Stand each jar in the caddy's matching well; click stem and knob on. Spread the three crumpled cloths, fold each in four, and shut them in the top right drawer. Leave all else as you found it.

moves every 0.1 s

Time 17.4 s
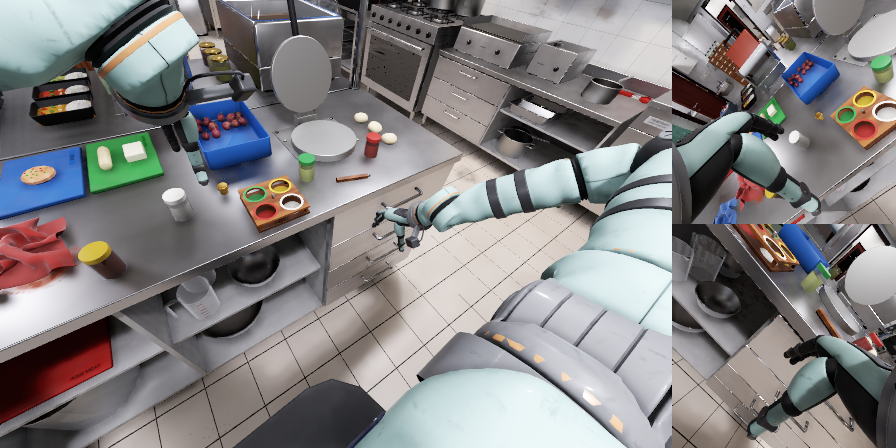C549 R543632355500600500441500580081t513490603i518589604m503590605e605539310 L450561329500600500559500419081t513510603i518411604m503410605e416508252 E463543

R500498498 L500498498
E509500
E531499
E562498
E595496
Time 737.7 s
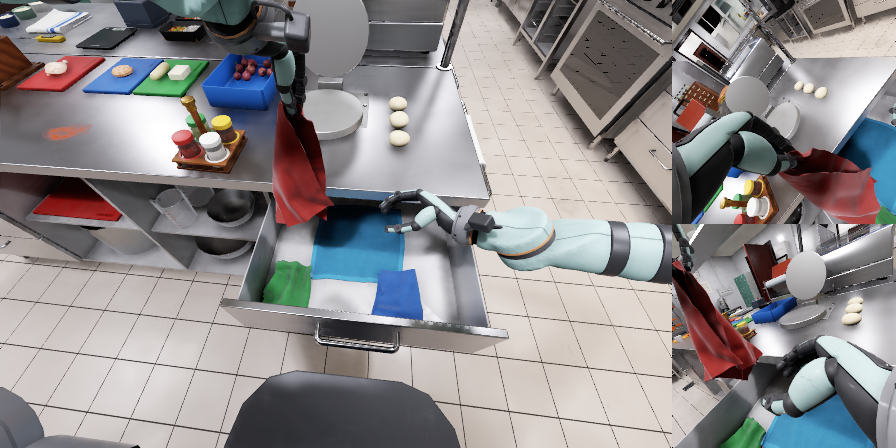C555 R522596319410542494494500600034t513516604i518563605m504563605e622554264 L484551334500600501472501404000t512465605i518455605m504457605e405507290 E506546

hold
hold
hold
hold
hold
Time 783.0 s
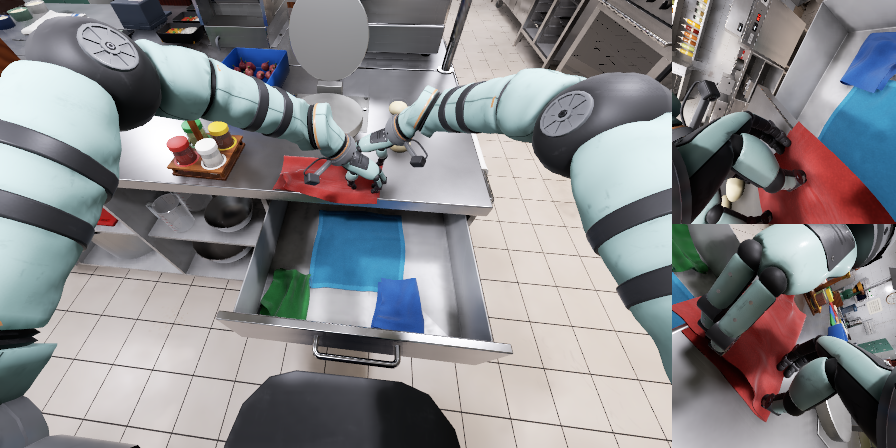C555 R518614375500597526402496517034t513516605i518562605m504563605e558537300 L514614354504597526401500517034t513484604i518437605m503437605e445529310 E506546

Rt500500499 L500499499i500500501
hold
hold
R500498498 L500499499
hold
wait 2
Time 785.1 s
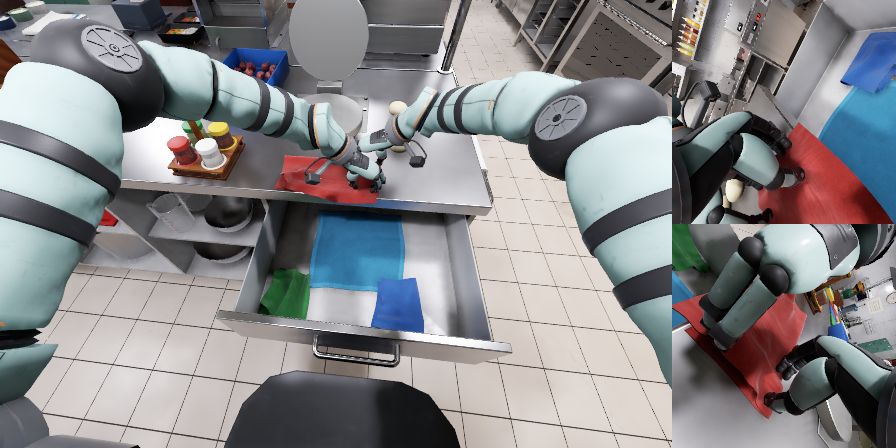C555 R518614376501596526402496517027t511519604i518559605m504558605e558538300 L514614355504597526401499517026t513480604i517440605m503442605e445530310 E506546

Rt501504500i500496500m500495500 L499503500t500496500i500504500m500505500
Rt501504500i500496500m500495500 Lm500505500
Ri500496500m500495500 Lt500496500i500503500m500505500
Rt502504500i500496500m500495500 Li501503501m500505500
Rt502504500i500496500m500495500 Lt500496500m500505500
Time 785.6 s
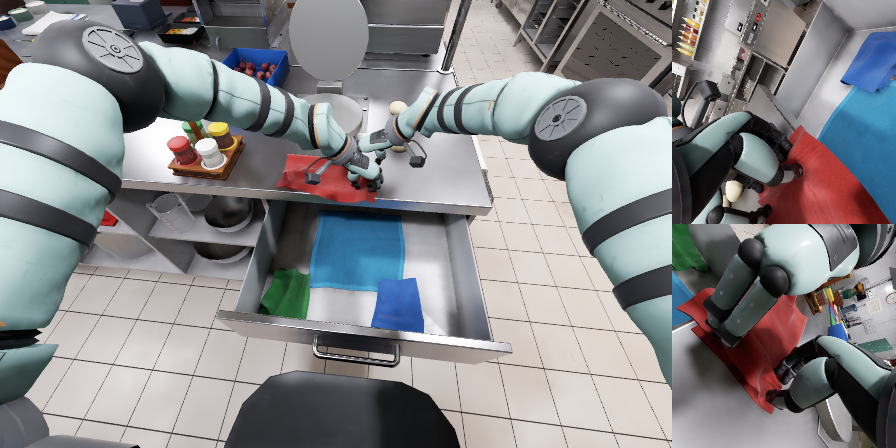C555 R518614376500596526402496517016t511524604i518554605m504551605e558539300 L514614355504597526401499517015t513475604i517445605m503449605e445530310 E506546

R500502499t502504500i500496500m500495500 Lt500496500i501503501m500505500
Rt501504500i500496500m500495500 Lt500496500i500505500m500505500
Rt501504500i500495500m500495500 Lt500496500i500505500m500505500
Rt501504500i500495500m500495500 Lt500495500i500506500m500506500
Rt501504500i500495500m500495500 Lt500494500i501500500m500506500
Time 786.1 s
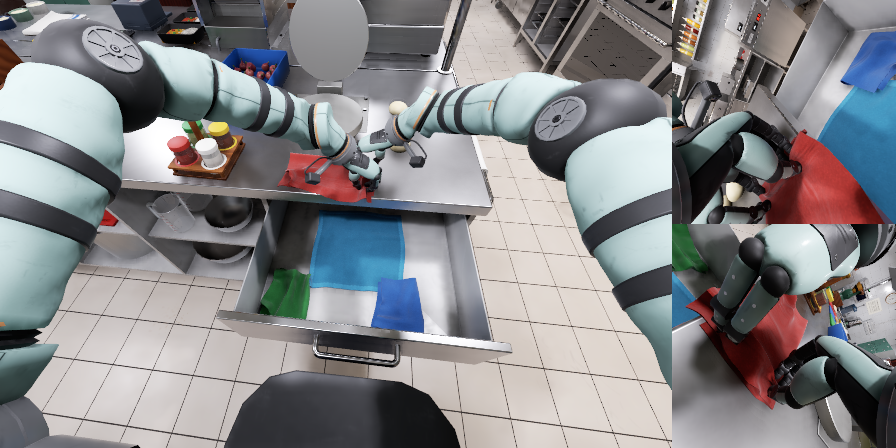C555 R518614376500596526402495517005t512528604i518548605m504543606e558539300 L514614355504597526401499517007t513472605i517450606m503456606e445530310 E506546

Rt501505500i500495500m500494500 L499503499t500493499m500507499
Rt501505500i500494500 Lt500492499
Rt501506500i500494499 Lt500495499i500502500m501503499
Ri500499499 Lt500491497i500505499m501504497
R501502499t501507498i500495498m500496498 Lt501486495i500508498m501506497
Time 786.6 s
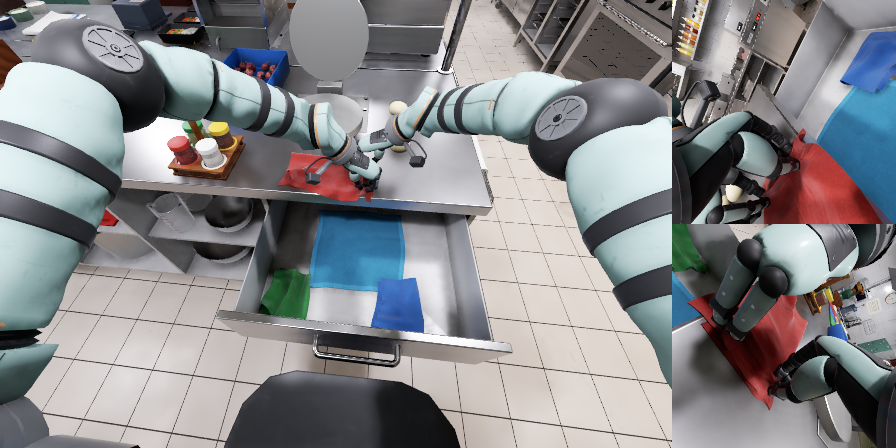C555 R518614376500596526402495517000t512530606i518545606m503541607e558539300 L514614355503597526401499517000t513467605i518452605m503460606e445530310 E506546

Rt502512496i499492497m500494497
Rt502513496i499490497 L499503499
Rm501495497
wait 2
Ri499491497
hold
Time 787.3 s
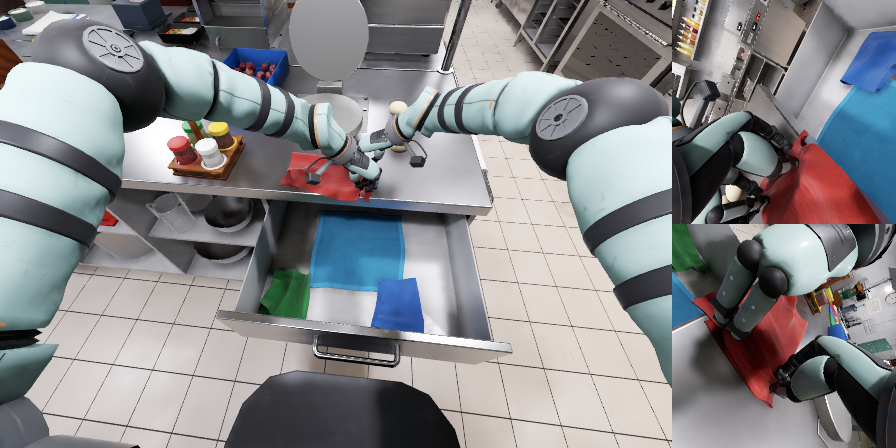C555 R518614376500596526402495517000t512532605i518543606m504536604e558538300 L514614355503597526401499517000t513466604i518453604m503460606e445530310 E506546

hold
Rt502512496
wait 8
R500501499t502514495i499490496m500498499 L499501499t500488496i499505498m501505497
R500499499t503520492i499486494m501496498 L499500499t501483493i499509497m501507496
R500496499t503521491i499485494 L498496498t501482492i499510496
R499492499e503501500 L498492498t501482492
R498488497t503522491e504498500 L498488497
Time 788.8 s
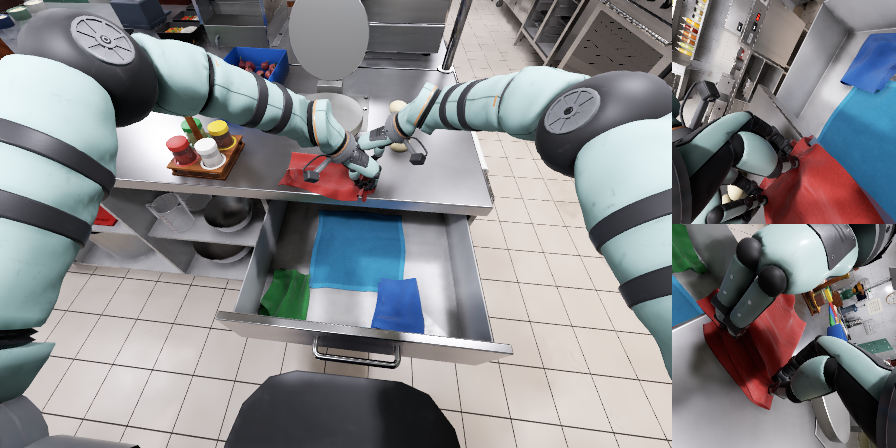C555 R518612375500597526402496517000t512531605i516542605m505534603e559537299 L514612354503597526401499517000t514466604i517454604m505459606e445528309 E506546

R499486497e502496499 L498486496
R498485497e500497500 L497486496
R497486497e501498500 L497487497
R496487497 L496487497
R496488497 L496487497
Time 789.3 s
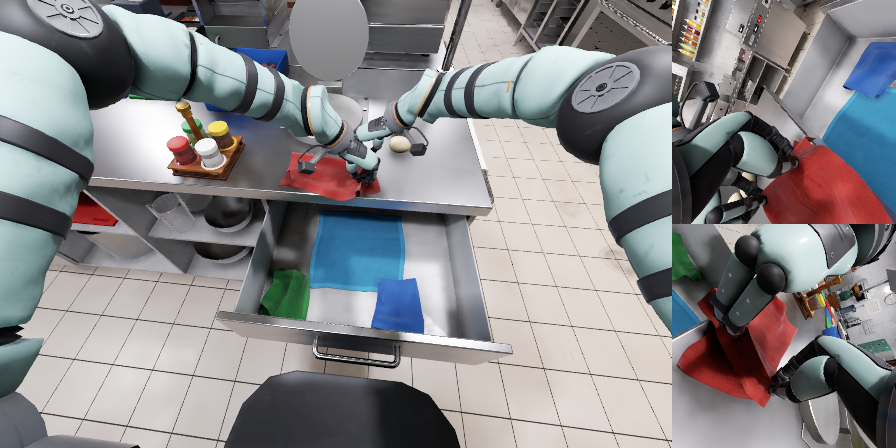C555 R516605374500597526402496517000t512531605i516542605m505534603e560532299 L512605353503597526401499517000t514466604i517454604m505459606e443522308 E506546

R496488498 L496488498
R496490498 L497490498
R497493498e501504501 L498493497
R499495498 L499495498
hold
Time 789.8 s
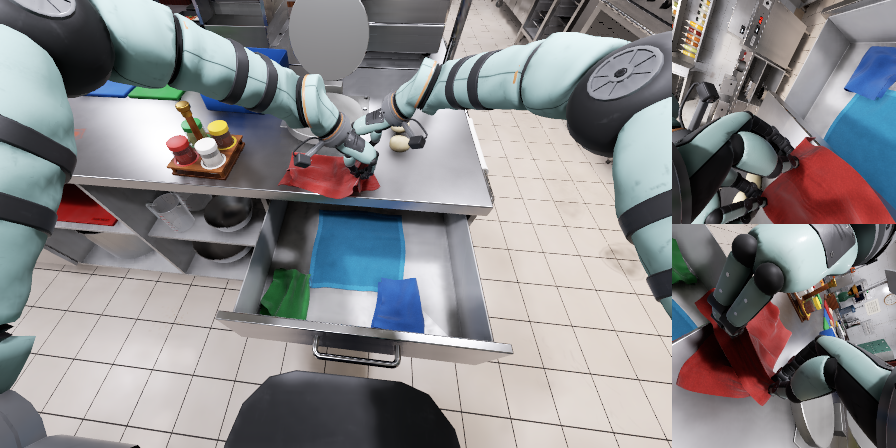C555 R515601374500597526402495517000t512531605i516542605m505534603e561530298 L511602353503597526401499517000t514466604i517454604m505459606e441519306 E506546

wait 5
R500499497
hold
hold
hold
R500500499 L499500499
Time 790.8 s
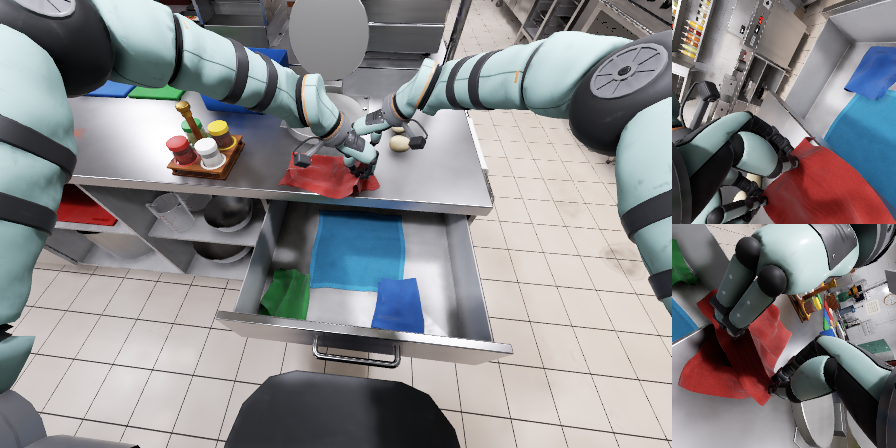C555 R515602374500597526402495517000t512531605i516542605m505534603e561529298 L511602353503597526401499517000t514466604i517454604m505459606e441519306 E506546

R501501499 L499501499
R502504499e503512502 L499504499
R502507499 L498507499500499500500
R502509499 L498509499
R502511499 L498510500
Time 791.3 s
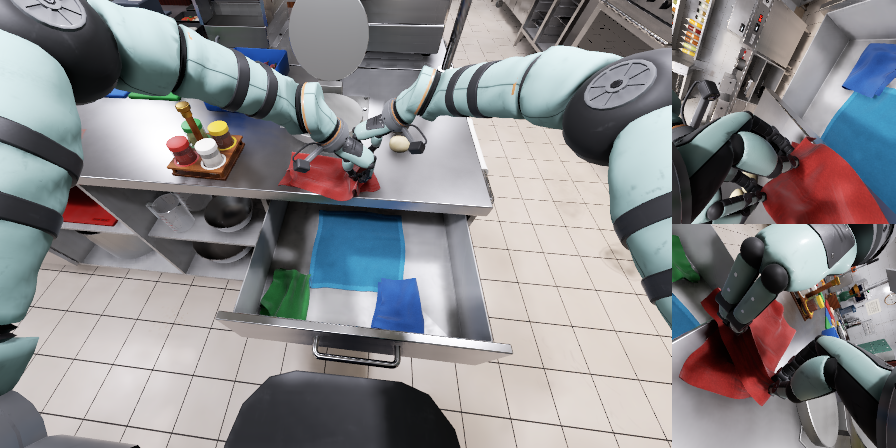C555 R515605374500597526402495517000t512531605i516542605m505534603e562533299 L510605353503597525401499516000t514466604i517454604m505459606e441521307 E506546

R502511500 L497511500
R502511500 L497511499
R503510499 L498509499
R503507499 L498508499
R502505499 L498505499
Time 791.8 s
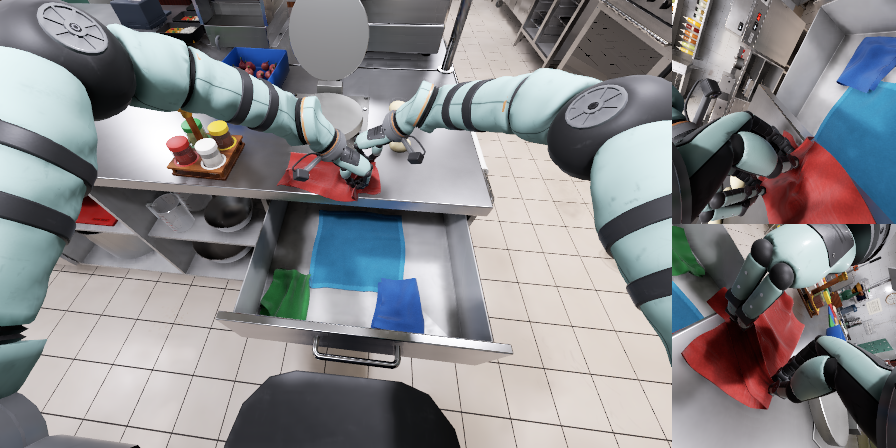C555 R516611375500597526402495517000t512531605i516542605m505534603e562538299 L509611354503597525401499516000t514466604i517454604m505459606e441526309 E506546

R501503499 L499503499
hold
hold
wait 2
R501498500501499500500 L500498499500499500500
R501498501502499500500 L500498501
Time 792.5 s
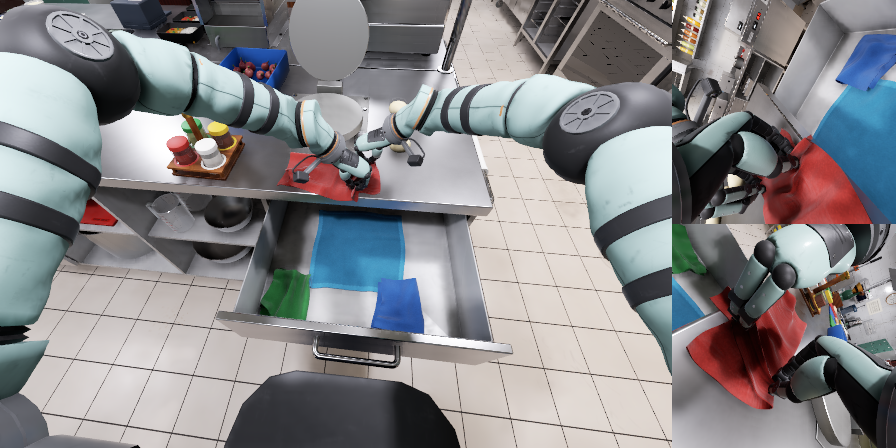C555 R517613375500596526402495517000t512531605i516542605m505534603e562540300 L509613355503597526401499516000t514466604i517454604m505459606e441527309 E506546

R500498501503500500500 L500498502500499500500
R500498501503500500500 L501498503500498500500
R501498501503500500500 L501498503500498500500
L500498502
R501498500501500500500 L500498500500499500500
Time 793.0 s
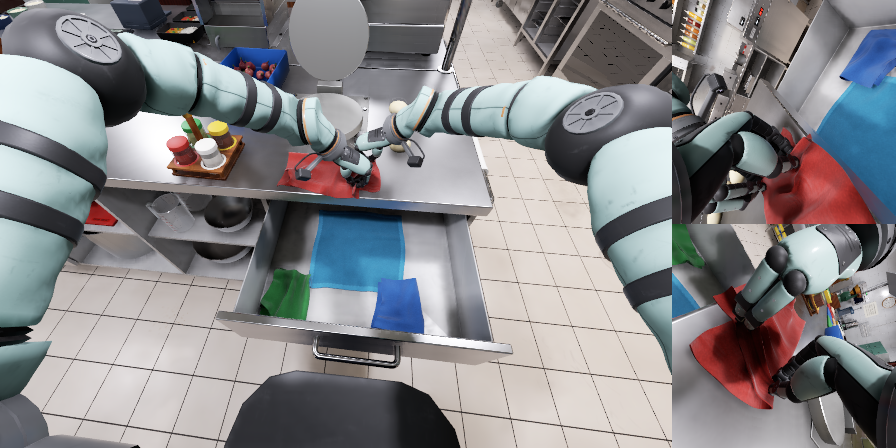C555 R517613376500595531402495516000t512531605i516542605m505534603e563540300 L509612357503597525401499513000t514466604i517454604m505459606e442528309 E506546

hold
L500498499
hold
hold
L501498499501500501500
L502497499t500491496i500502499m499500498
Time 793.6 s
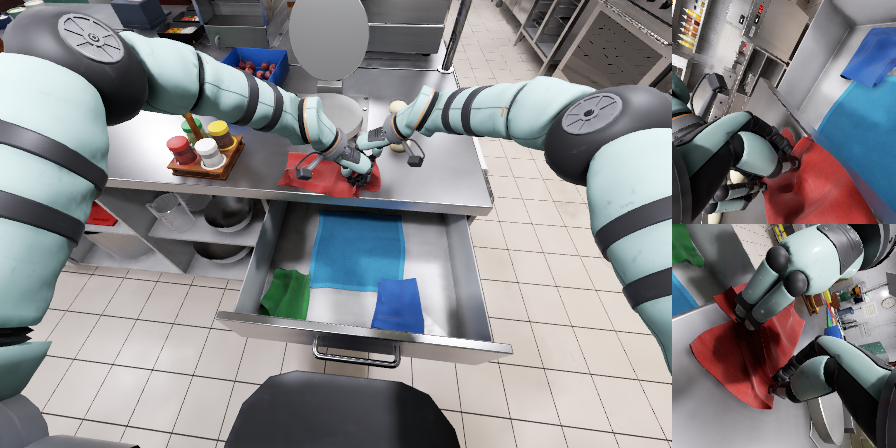C555 R517613377500595531401494516000t512531605i516542605m505534603e563540300 L509612357502597526401499513000t514466604i517454604m505459606e442527309 E506546

L503497499t499509500i500489501m499486500
R500499498 L503498499t499522501i500480501m499475500
L503499499t499526501i500480501m499476500
L503499498t499517500i500488500
L503498498
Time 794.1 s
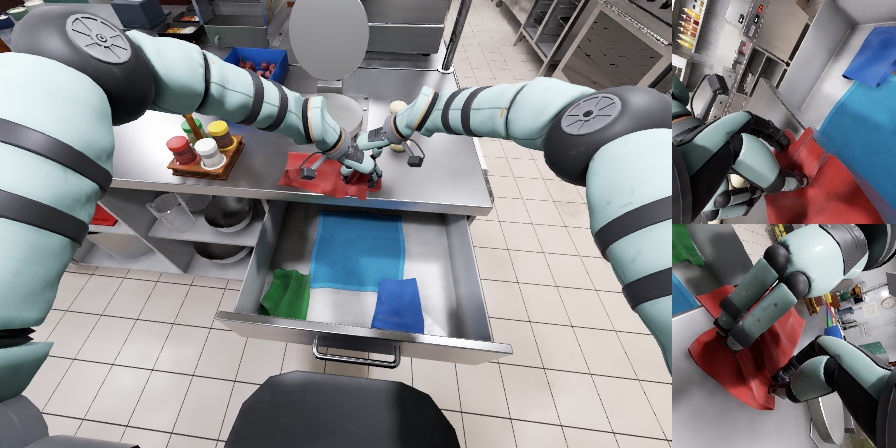C555 R517613377500595531401495516000t512531605i516542605m505534603e563540300 L511612357502597526401498513041t513487605i517433606m504434606e444527309 E506546

L503498499
L503499499
R500498498 L503499498
L502498498
L502498498
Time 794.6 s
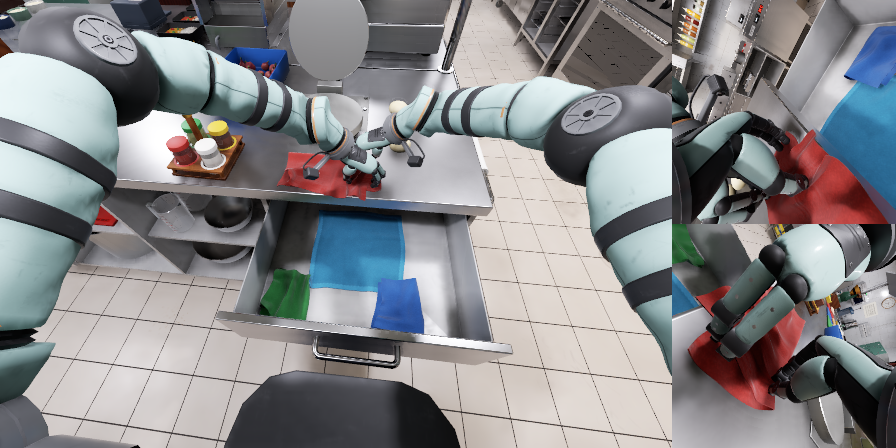C555 R517613377500595531401494516000t512531605i516542605m505534603e563540300 L513612357502597526401498513044t512489604i517432605m503432605e445527309 E506546

L503498499
L503498499
L503499498
L503499498
L501498499
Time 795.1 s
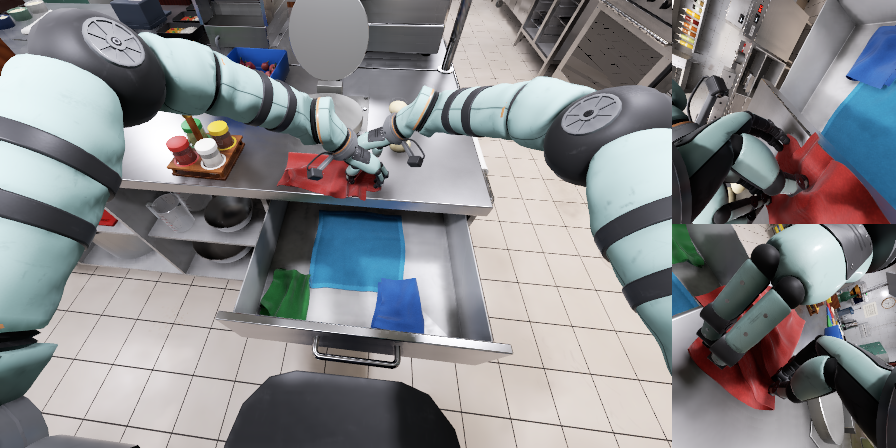C555 R517613377500595531401494516000t512531605i516542605m505534603e563540300 L514612357502597526401498513044t512489604i517432605m503432605e447528309 E506546

hold
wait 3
L500499499
L501500500
L501500501
L501500501
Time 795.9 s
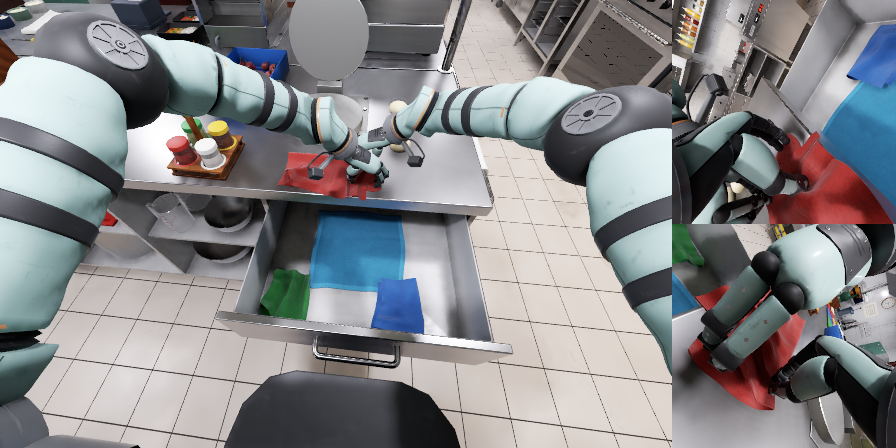C555 R517613377500595531401494516000t512531605i516542605m505534603e563540300 L515613358502597526401498513044t512489604i517432605m503432605e447529309 E506546

L501500501
L500500500500500500500
L500501499
L500501498
L500500498
